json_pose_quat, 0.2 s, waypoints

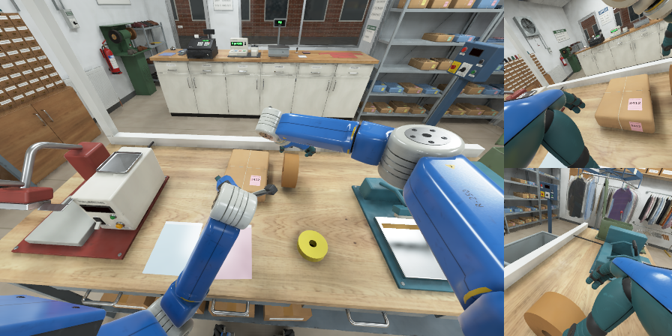R 702 -129 230, 48 0 -88, -4 -100 -1, 81, tips 15 -1 125, 21 94 125, 4 95 125. L 489 70 203, 31 -17 -94, -77 -62 -14, 96, tips 15 21 118, 21 -115 119, 4 -115 120. Base. Head 3 42. Camera 138 4 646, 74 4 -67, 5 -100 0
{"right": {"position": [0.702, -0.129, 0.230], "rotation": [0.003, -0.969, 0.020, -0.246], "gripper": 0.081, "thumb": [0.015, -0.001, 0.125], "index": [0.021, 0.094, 0.125], "middle": [0.004, 0.095, 0.125]}, "left": {"position": [0.489, 0.070, 0.203], "rotation": [0.009, 0.883, -0.434, 0.179], "gripper": 0.096, "thumb": [0.015, 0.021, 0.118], "index": [0.021, -0.115, 0.119], "middle": [0.004, -0.115, 0.120]}, "base": [0.000, 0.000, 0.000], "head": [0.052, 0.732]}

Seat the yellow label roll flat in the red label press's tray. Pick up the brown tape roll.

{"right": {"position": [0.710, -0.132, 0.216], "rotation": [-0.012, -0.969, 0.050, -0.242], "thumb": [0.015, -0.001, 0.124], "index": [0.021, 0.095, 0.125]}, "left": {"position": [0.478, 0.018, 0.178], "rotation": [0.040, 0.867, -0.464, 0.178], "index": [0.021, -0.114, 0.119], "middle": [0.005, -0.115, 0.120]}}
